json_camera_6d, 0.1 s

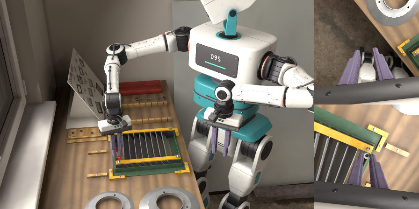R -169 207 1684, 1 86 51, -93 20 -32, 15. L 233 173 1477, 1 85 52, -90 -22 37, 31. Base. Camera 1135, -1 -85 -52
{"right": {"position": [-0.169, 0.207, 1.684], "rotation": [0.374, 0.474, -0.797, -0.927, 0.199, -0.316], "gripper": 0.015}, "left": {"position": [0.233, 0.173, 1.477], "rotation": [-0.434, 0.476, -0.765, -0.901, -0.221, 0.374], "gripper": 0.031}, "base": [0.000, 0.000, 0.000]}

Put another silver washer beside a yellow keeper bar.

{"right": {"position": [-0.166, 0.214, 1.679], "rotation": [0.374, 0.474, -0.797, -0.927, 0.200, -0.316], "gripper": 0.000}, "left": {"position": [0.233, 0.173, 1.477], "rotation": [-0.434, 0.476, -0.765, -0.901, -0.221, 0.373], "gripper": 0.031}, "base": [0.000, 0.000, 0.000]}
